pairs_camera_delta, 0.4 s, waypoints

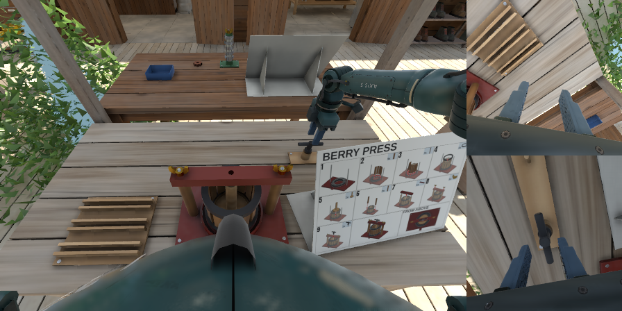R 281 -66 673, 0 66 75, 2 75 -66, 40. L -461 -17 328, 0 36 93, -64 -71 28, 46. Base. Head 0 49. Camera 579, 0 -66 -75

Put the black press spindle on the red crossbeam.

R: position x=-1 y=+24 z=+26 | L: position x=+0 y=+0 z=+0 | base forward=+0 left=+0 turn_left=+0.0
